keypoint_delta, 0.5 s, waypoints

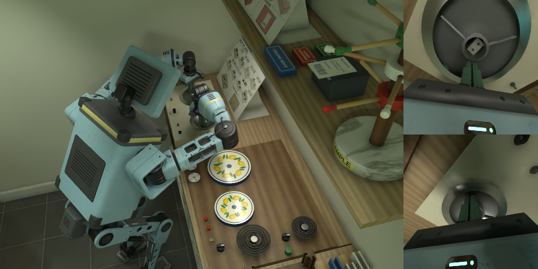R -74 1347 1437, 0 100 0, -95 0 31, 2. L -135 1346 1714, -1 100 -1, -73 -2 -68, 2. Base. Camera 1420, -4 70 71, 100 6 0

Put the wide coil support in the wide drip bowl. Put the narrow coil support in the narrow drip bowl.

R500501500513500494485500503 L499501500494500493509500507 B500500500
